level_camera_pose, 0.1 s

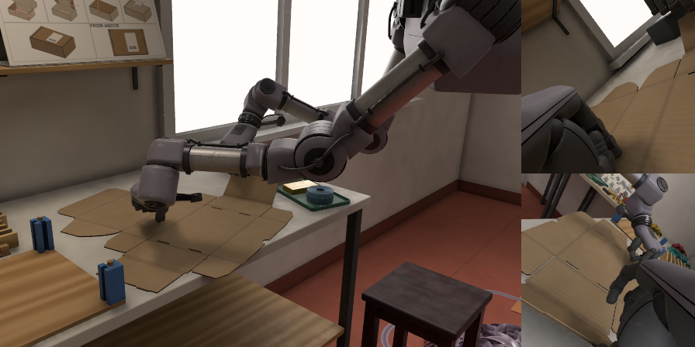R -47 411 1260, -5 99 -9, -47 -10 -88, 30, tips 16 16 108, 24 77 110, 5 44 74, -11 40 66, -27 37 59. L -233 458 1058, -13 92 37, 30 39 -87, 0, tips 21 -44 80, 20 -47 124, 5 -43 75, -11 -40 66, -27 -38 59. Base. Camera 472, 1 31 95, 100 -3 0
R488603565495599491453490412030t500500500i500500500m500500500r500500500l500500500 L442615514487592537530539413000t500500500i500500500m500500500r500500500l500500500 B500500500

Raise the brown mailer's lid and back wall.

R487601560495599490453489412026t500503499 L444619513488593535530537412000t501499501i500503499
